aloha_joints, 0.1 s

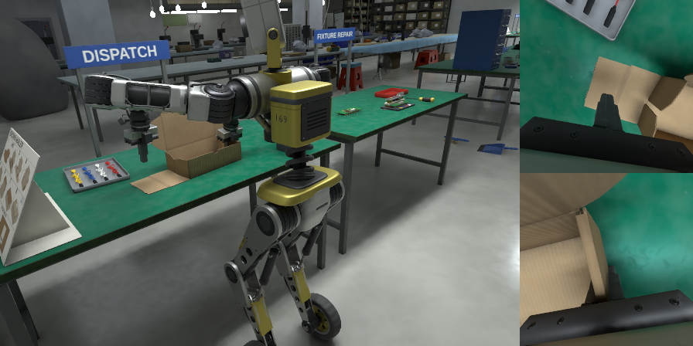R joints 86 31 -111 100 68 -63 75, 469 -114 18, 25 1 -97, 4 -100 0, 9. L joints 110 57 -123 106 90 -69 55, 449 292 109, 11 4 -99, 14 -99 -2, 0. Torso joints 382. Base. Camera -732 777 552, 68 -61 -40, -68 -73 -4
[1.914, 0.993, -2.146, 1.847, 1.567, -1.203, 0.963, 0.00, 1.508, 0.546, -1.946, 1.747, 1.181, -1.102, 1.302, 0.08, 0.382, 0.000, 0.000, 0.000]

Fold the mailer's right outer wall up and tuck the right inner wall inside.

[1.814, 1.033, -2.161, 1.715, 1.591, -1.157, 0.740, 0.00, 1.489, 0.543, -1.956, 1.737, 1.142, -1.075, 1.318, 0.00, 0.381, 0.000, 0.000, 0.000]
